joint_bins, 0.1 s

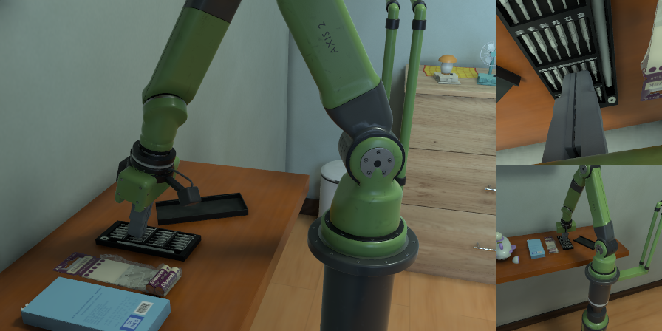R joints -16 21 131 -29 14 39, 352 81 6, 30 -1 -95, 4 100 0, 0. Camera -24 702 431, 26 -88 -39, -96 -28 -1

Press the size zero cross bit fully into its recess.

128 128 128 128 128 128 0
